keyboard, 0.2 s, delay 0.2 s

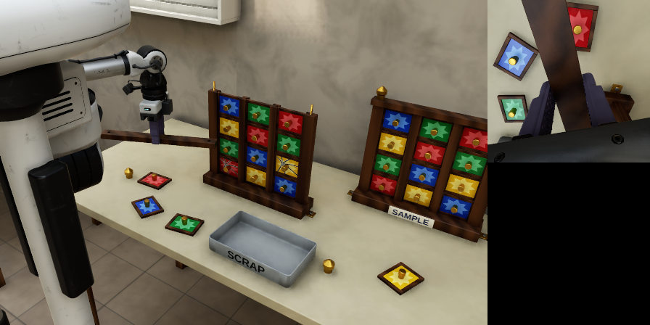R -234 528 1087, 0 100 -1, 17 0 99, 31. Base. Camera 697, 1 49 87, 100 -2 0

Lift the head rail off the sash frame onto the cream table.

> a21 f24 w23 q4 x31
